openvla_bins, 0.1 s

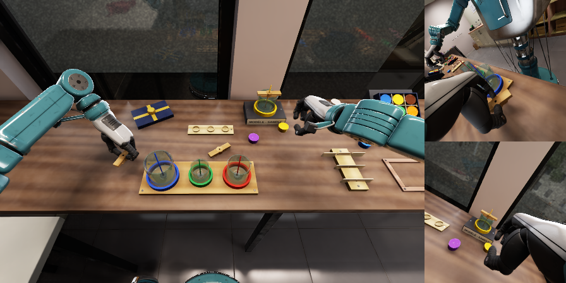R 241 -52 564, -21 40 89, 11 -90 43, 9, tips 18 30 107, 18 63 108, 6 44 74. L -259 47 575, -6 73 68, -93 -29 22, 8, tips 18 -30 106, 18 -63 108, 6 -45 63. Base. Head 0 51. Camera 1393, 0 -63 -78

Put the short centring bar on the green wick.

128 128 128 128 128 128 23 128 128 128 128 128 128 128 128 128 129 121 119 128 120 119 0 128 128 128 128 128 128 128 128 128 128 128 128 128 128
